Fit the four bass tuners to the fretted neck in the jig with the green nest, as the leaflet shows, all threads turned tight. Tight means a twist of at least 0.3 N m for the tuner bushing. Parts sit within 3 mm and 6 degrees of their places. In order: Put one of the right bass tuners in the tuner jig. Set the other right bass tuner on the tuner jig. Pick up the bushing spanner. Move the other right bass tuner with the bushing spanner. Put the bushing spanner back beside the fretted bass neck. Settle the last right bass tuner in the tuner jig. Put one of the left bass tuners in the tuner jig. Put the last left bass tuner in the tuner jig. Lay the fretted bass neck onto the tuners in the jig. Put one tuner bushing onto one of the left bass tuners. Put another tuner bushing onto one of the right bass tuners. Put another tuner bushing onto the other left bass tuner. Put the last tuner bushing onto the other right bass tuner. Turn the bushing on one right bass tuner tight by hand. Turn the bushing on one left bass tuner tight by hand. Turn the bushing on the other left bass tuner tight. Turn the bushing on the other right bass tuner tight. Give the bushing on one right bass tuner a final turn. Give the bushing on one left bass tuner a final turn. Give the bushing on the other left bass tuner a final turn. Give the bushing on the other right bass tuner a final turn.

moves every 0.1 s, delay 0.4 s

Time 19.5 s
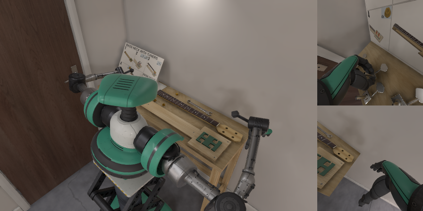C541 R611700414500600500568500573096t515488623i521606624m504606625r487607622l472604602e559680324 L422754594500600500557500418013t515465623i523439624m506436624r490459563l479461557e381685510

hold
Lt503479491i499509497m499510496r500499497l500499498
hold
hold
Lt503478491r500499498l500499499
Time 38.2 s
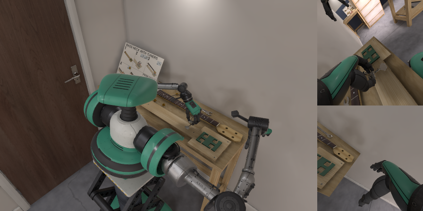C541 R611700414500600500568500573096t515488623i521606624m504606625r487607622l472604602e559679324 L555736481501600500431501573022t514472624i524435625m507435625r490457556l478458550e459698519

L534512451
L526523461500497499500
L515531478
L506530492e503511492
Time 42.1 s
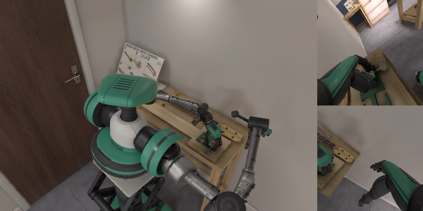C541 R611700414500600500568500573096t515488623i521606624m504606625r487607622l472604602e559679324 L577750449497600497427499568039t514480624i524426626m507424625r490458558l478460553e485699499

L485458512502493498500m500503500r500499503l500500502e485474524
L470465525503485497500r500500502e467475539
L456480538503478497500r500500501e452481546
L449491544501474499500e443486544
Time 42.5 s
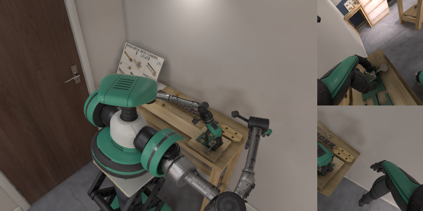C541 R611700414500600500568500573096t515488623i521606624m504606625r487607622l472604602e559679324 L577743449497600497426499568040t515481624i524426625m506425625r490460564l479461558e485696500

L446499547500472500500e440491537
L446500547500471501500e438493530
L446500547500471501500e437494523
L445501546500471501500e436496517
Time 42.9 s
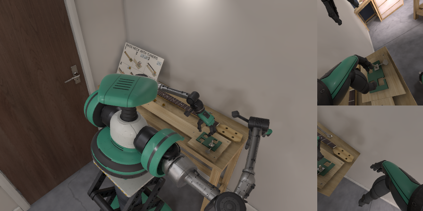C541 R611700414500600500568500573096t515488623i521606624m504606625r487607622l472604602e559679324 L562733462501600500411501545040t515481624i524426625m506426625r490460566l478461559e468687516

L445501547500472501500e436498511
L446500547500472501500e437498505
L446501548500472502500e438498499
L446501548500471502500e438498494
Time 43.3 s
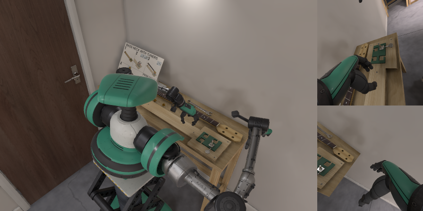C541 R611700414500600500568500573096t515488623i521606624m504606625r487607622l472604602e559679324 L540733481502600500400502507040t515481624i524426625m506426625r490460566l478461559e442685526

L446500547500471501500e440498488
L446501547500471501500e441498484
L446500548500471501500
L445501548500471502500
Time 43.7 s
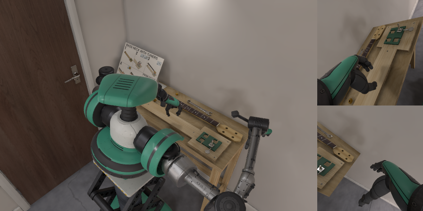C541 R611700414500600500568500573096t515488623i521606624m504606625r487607622l472604602e559679324 L519733500501600500405501468040t515481624i524426625m506426625r490460566l478461559e416684526

L445501547500472502500
L446501548500472502500
L446500548500471501500
L445500548501471501500
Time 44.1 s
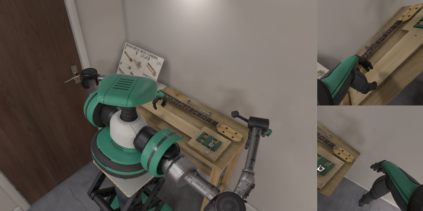C541 R611700414500600500568500573096t515488623i521606624m504606625r487607622l472604602e559680324 L497733518502600500425501434040t515481624i524426625m506426625r490460566l478461559e393684518

L445501548501471501500
L446500548500471501500
L446500547500471501500
L447500547500472501500e490501489
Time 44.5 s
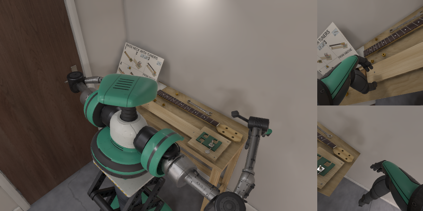C541 R611700414500600500568500573096t515488623i521606624m504606625r487607622l472604602e559680324 L475733537501600500456500410040t515481624i524426625m506426625r490460566l478461559e378683507

L447500547500472501500e493503492
L446500547501472501500
L446501547501472501500
L446500547501471501500
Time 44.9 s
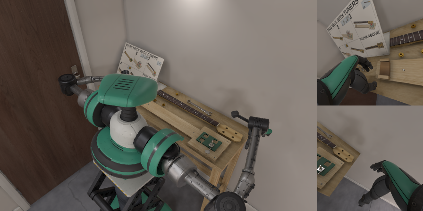C541 R611700414500600500568500573096t515488623i521606624m504606625r487607622l472604602e559680324 L453734556501600500495500400040t515481624i524426625m506426625r490460566l478461559e371682500

L447499548500471501500
L447500547500471501500
L447501547501472501500
L448503547501472501500
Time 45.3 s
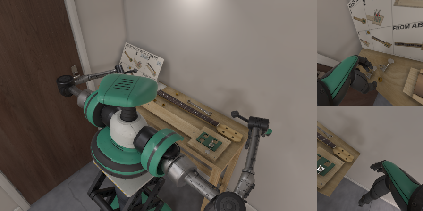C541 R611700414500600500568500573096t515488623i521606624m504606625r487607622l472604602e559679324 L431734575501600500534500406040t515481624i524426625m506426625r490460566l478461559e371682499

L452512543501474501500
L459521537501478501500
L473518524501486501500
L487510512501493501500
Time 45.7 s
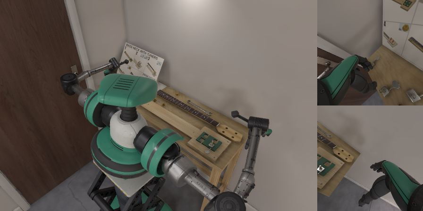C541 R611700414500600500568500573096t515488623i521606624m504606625r487607622l472604602e559679324 L410734593501600500567499426040t515481624i524426625m506426625r490460566l478461559e376682505

L497503504
L500501501
L500500500500500500500
hold
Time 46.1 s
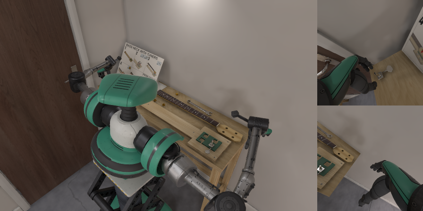C541 R611700414500600500568500573096t515488623i521606624m504606625r487607622l472604602e559680324 L397740604501600500582499443040t515481624i524426625m506426625r490460566l478461559e383684511

hold
hold
hold
L502513503500504500500
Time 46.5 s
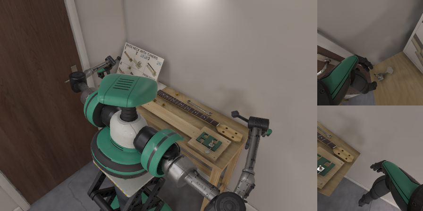C541 R611700414500600500568500573096t515488623i521606624m504606625r487607622l472604602e559679324 L397741604500600500582500443040t515481624i524426625m506426625r490460566l478461559e383684511

L503526506500508501500
L502531505500507501500
L500525502
L500518500
L500511500
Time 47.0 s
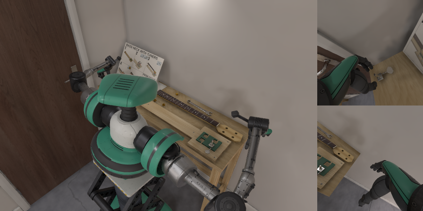C541 R611700414500600500568500573096t515488623i521606624m504606625r487607622l472604602e559679324 L398744605500600500580500440040t515481624i524426625m506426625r490460566l478461559e384685512

L500505500
hold
hold
hold
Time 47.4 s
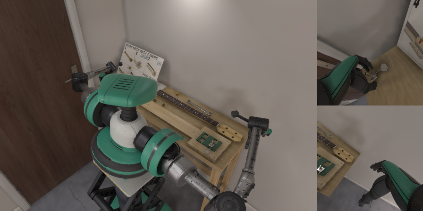C541 R611700414500600500568500573096t515488623i521606624m504606625r487607622l472604602e559679324 L398754606500600500578500437040t515481624i524426625m506426625r490460566l478461559e385686513

Lt500496500i500504500m500504500
hold
Lt500496500m500504500
Lt500496500i500504500m500504500
Lm500504500
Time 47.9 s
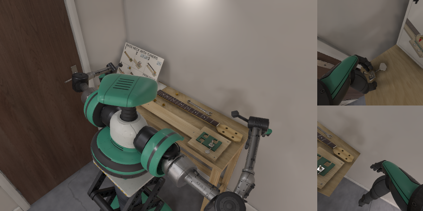C541 R611700414500600500568500573096t515488623i521606624m504606625r487607622l472604602e559679324 L398754606500600500578500437039t515480624i524426625m506426625r490460566l478461559e385686513

Lt500496500i500504500m500504500
Lt500496500i500504500m500504500
L501500499t500496500i500504500m500504500
Lt500501500i500499500m500504500
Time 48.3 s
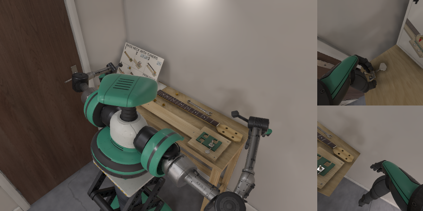C541 R611700414500600500568500573096t515488623i521606624m504606625r487607622l472604602e559679324 L398754606500600500578501437029t515475624i524431625m506432625r490460566l478461559e385686513

Lt501493498i499502499m500503499r500500499
Lm500502499r500500498l501499499
Lt501491499i500504500m500502499l501499498
Lt500493499i500503500m500503499r500499498
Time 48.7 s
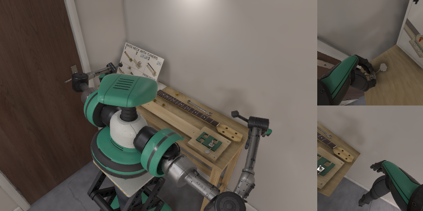C541 R611700414500600500568500573096t515488623i521606624m504606625r487607622l472604602e559679324 L398754606500600500578501437024t515473625i524434625m506435625r490460566l478461559e385686513

hold
Lt500495499l500500499
L499491500t500495499i500503499m500503499r500500499
L500473500
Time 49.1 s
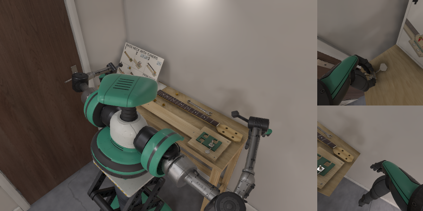C541 R611700414500600500568500573096t515488623i521606624m504606625r487607622l472604602e559679324 L398754606500600500578501437020t515470624i524435625m506435625r490460564l479460558e385686513

L508457494500504500500t500496499i500503499m500503499
L522451482500512500500t500496499r500500499l500500499
L534460469500519500500t501496499i499503500m500503500
Re501500500 L545476460499525500500t500504502i500498502m500499502r500500504l500501503e478497479
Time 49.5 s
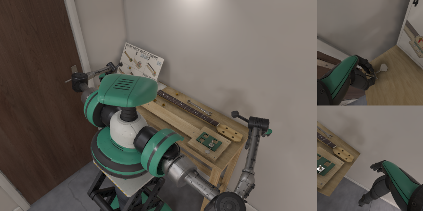C541 R611700414500600500568500573096t515488623i521606624m504606625r487607622l472604602e559680324 L398747606500600500578501437011t515465623i524438624m506439624r490459563l479460557e384685512

L551491455499528500500t499502502i500501501m500502501
L554498453499530499500i501502501m500503501
L551500455499528499500t500497501i500505500m500505500r500500501
L533501471498518499500t500496500i500505500m500504500
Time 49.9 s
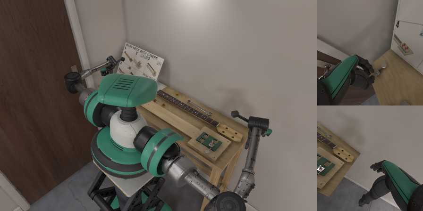C541 R611700414500600500568500573096t515488623i521606624m504606625r487607622l472604602e559679324 L410734595499600501561501421007t516462622i523440625m506441624r490460563l479461556e376682505

L513501488t500495500i500505500m500505500
Lt500495500i500505500m500505500
Lt500496500i500505500
Lt501490497i499506498m500504498r500500499l500499499
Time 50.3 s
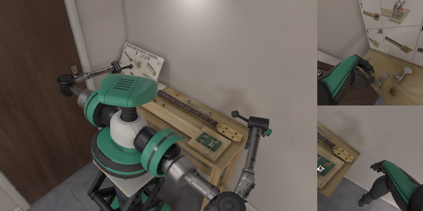C541 R611700414500600500568500573096t515488623i521606624m504606625r487607622l472604602e559680324 L429733579499600501530501405004t515463625i524443625m506445625r490460566l478461559e371682499

Lt502480492i498510496m499509495r500500497l501499498
L492499506500496500500t502480491r500500498
L473499524500485500500t501496497i500498499m500498499l501500499
L455500540501476500500t500516501i500484501m501483501r500500501l500500501
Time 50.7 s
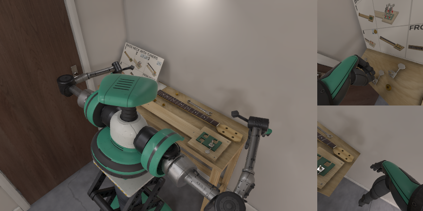C541 R611700414500600500568500573096t515488623i521606624m504606625r487607622l472604602e559680324 L429734579500600500529500404000t515458625i524448626m506449625r490460566l478461559e371682499

L447501547501471500500t500525501i501480501m501478501r500500502l500500502
L447505546500471501500t500524502i500481501m501480501
L452515541500474501500m500489500
L462521533501479501500
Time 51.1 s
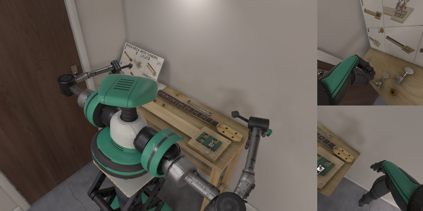C541 R611700414500600500568500573096t515488623i521606624m504606625r487607622l472604602e559680324 L420733587500600500546500411000t515456623i524445625m506446624r490460564l479461558e373682501

L477516520501487501500
L489507509501494501500
hold
L499501500
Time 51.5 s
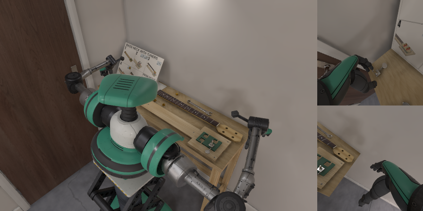C541 R611700414500600500568500573096t515488623i521606624m504606625r487607622l472604602e559680324 L401738603500600499574499433038t515480625i524427626m506426625r490460566l479461559e381684510

hold
hold
hold
L501513499500499500500
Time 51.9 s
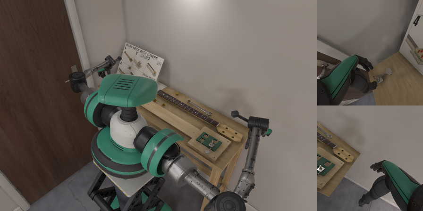C541 R611700414500600500568500573096t515488623i521606624m504606625r487607622l472604602e559680324 L398740605500600500577500437039t515481625i524427626m506426625r490460566l479461559e383684511

L502526498500498499500
L502531499
L500526500
L500518500
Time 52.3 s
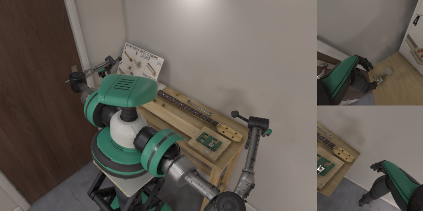C541 R611700414500600500568500573096t515488623i521606624m504606625r487607622l472604602e559680324 L398742605500600500578500437039t515481625i524427626m506426625r490460566l479461559e383685511

L500512499
L500505499
L500502500
hold
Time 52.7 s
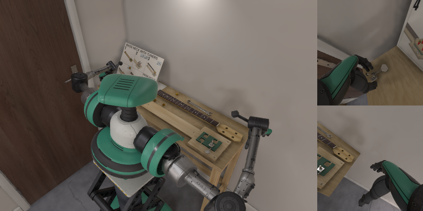C541 R611700414500600500568500573096t515488623i521606624m504606625r487607622l472604602e559680324 L399753605501600500578499438039t515481625i524427626m506426625r490460566l479461559e384686512

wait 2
Lt500493500i500507500m500505501
L500498500m500505501
Lt500493500i500507500m500505500
Lt500494499i500507499m500506499
Lt500495500i500507500m500506500
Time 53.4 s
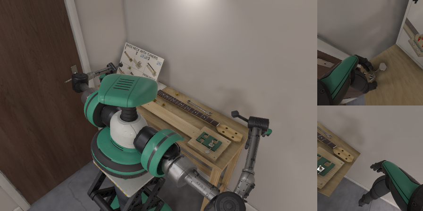C541 R611700414500600500568500573096t515488623i521606624m504606625r487607622l472604602e559680324 L399754605501600500578499438038t515480625i524428626m506426625r490460566l479461559e385687513

Li499502500m500505500
Lt500501500m500505500
Lt500494498i499505498m500503498
Lt500492497i499507498r500500498l500500499
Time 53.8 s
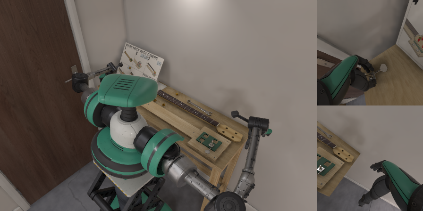C541 R611700414500600500568500573096t515488623i521606624m504606625r487607622l472604602e559680324 L399754605501600500578499438024t515472624i524435626m506433625r490460566l479461559e385687513

Lt500491498m500502499l500500498
Lm500502499r500500497
Li500504499l500500498
Lt501494498m500503499r500499498
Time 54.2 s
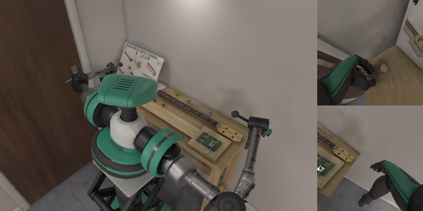C541 R611700414500600500568500573096t515488623i521606624m504606625r487607622l472604602e559680324 L399754605501600500578500438019t515471624i524437625m506437625r490460566l479461559e385687513

Lt501493498i500504499m500504499r500499498l500500498
Lt501492498
L500491500t501491498i499505499m500505499r500500498
L501473499t501490497m499505498l501499499
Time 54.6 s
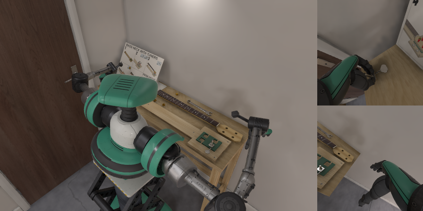C541 R611700414500600500568500573096t515488623i521606624m504606625r487607622l472604602e559680324 L399754605501600500578500438013t515467623i523441625m506437624r490459563l478460557e385686513

L508457493500504500500t501489496i499505498
L521451482500511500500t502488496i499506498m499506497r500499499l500499499
L534460469500519500500t502487495m500507497l500500499
L545476460500525500500t502485495i499507497r500499499
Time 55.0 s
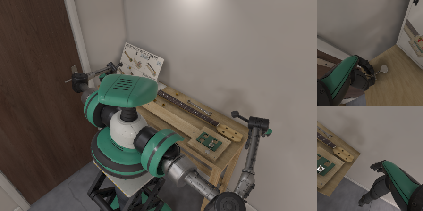C541 R611700414500600500568500573096t515488623i521606624m504606625r487607622l472604602e559680324 L399749605500600500578500438012t515467624i524441625m507438625r490459561l478460555e384686512

L551491455499528500500e480497480
L554498453499530500500t502483494i498508497m499508496r499500498l500500499e483499482
L554500453499530499500e487501485
L554499453499530499500t503481493i498509497m499509496l500499499
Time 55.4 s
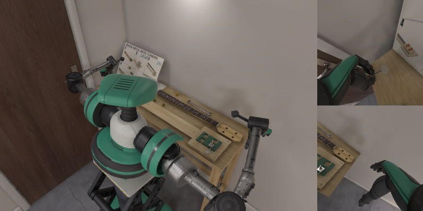C541 R611700414500600500568500573096t515488623i521606624m504606625r487607622l472604602e559680324 L408735597500600501566500425012t515467623i524441625m506437625r490458560l478460554e376682505

L554501452499530499500
L555500452499530499500t503479492i499510496m500510496r500499499l500499499
L555500452499530499500t503478491i499511496m500511495
L554501452499530500500
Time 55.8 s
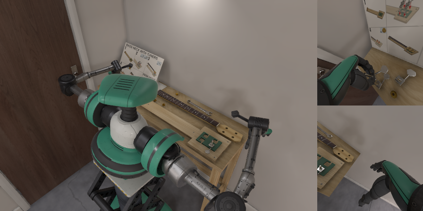C541 R611700414500600500568500573096t515488623i521606624m504606625r487607622l472604602e559680324 L432733576500600501526501403012t514467623i523441625m506438625r490458558l478459553e371682499

L554501452499531500500t504476490m499512494r500500499l501500499
L554500453499531499500
L555500453499530499500
L555500452499530499500
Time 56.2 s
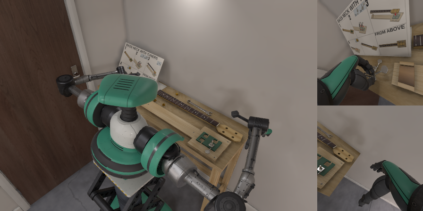C541 R611700414500600500568500573096t515488623i521606624m504606625r487607622l472604602e559680324 L451733560500600501490501400012t514467623i524442625m506437625r490457557l478458552e371681499

L554500452499530499500t502485494i498506498m500510497r500499499l500500499
L554500453499530499500
L553500453499530500500i498508497e538504529
L554500453499530500500t502484493i499510497m500510496e543503529
